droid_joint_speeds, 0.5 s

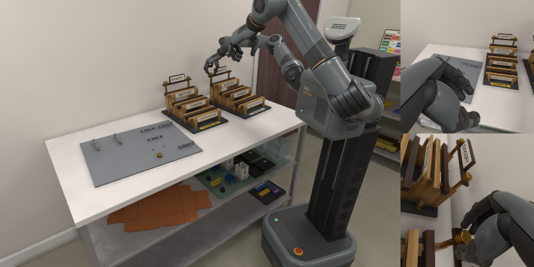R joints 46 121 -73 60 145 -50 -47, 340 -827 220, 1 -16 -99, 98 -20 4, 27, tips 17 25 123, 26 69 124, 6 69 125, -13 41 66. L joints 100 56 -37 91 120 -90 47, 467 -3 522, -40 -34 -85, -76 64 10, 29, tips 17 -24 123, 26 -70 125, 6 -70 124, -15 -70 121. Torso joints 576. Base. Camera 885 899 728, -22 -85 -48, -96 27 -3

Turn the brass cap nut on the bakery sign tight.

[-0.12, 0.08, 0.06, 0.19, -0.16, 0.18, 0.36, 0.81, 0.001, 0.008, 0.000, 0.000, -0.011, 0.000, 0.000, -0.009, 0.000, 0.000, 0.000, 0.002, 0.00, 0.01, 0.00, 0.00, 0.00, 0.00, 0.00, 0.70, 0.000, 0.000, 0.000, 0.000, 0.000, 0.000, 0.000, 0.000, 0.000, 0.000, 0.000, 0.000, 0.000, 0.000, 0.000, 0.000]
